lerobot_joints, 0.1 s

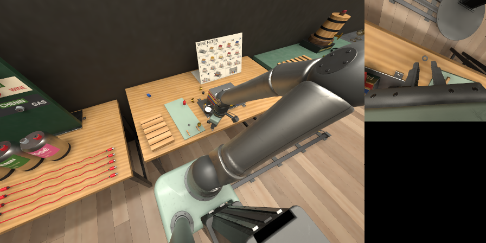R joints -81 -29 -116 141 -48 36 -26, 274 -216 53, 0 0 -100, -50 87 0, 25. Torso joints 498. Base. Camera -3 121 677, 51 -23 -83, -41 -91 0
{"j1.pos": -80.5, "j2.pos": -28.8, "j3.pos": -115.7, "j4.pos": 140.6, "j5.pos": -48.2, "j6.pos": 36.1, "j7.pos": -25.9, "grip.pos": 23, "t1.pos": 497.7, "forward.pos": 0.0, "left.pos": 0.0, "turn_left.pos": 0.0}

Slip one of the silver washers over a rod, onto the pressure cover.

{"j1.pos": -83.2, "j2.pos": -30.7, "j3.pos": -119.2, "j4.pos": 140.6, "j5.pos": -51.2, "j6.pos": 34.6, "j7.pos": -23.8, "grip.pos": 23, "t1.pos": 497.5, "forward.pos": 0.0, "left.pos": 0.1, "turn_left.pos": 0.0}
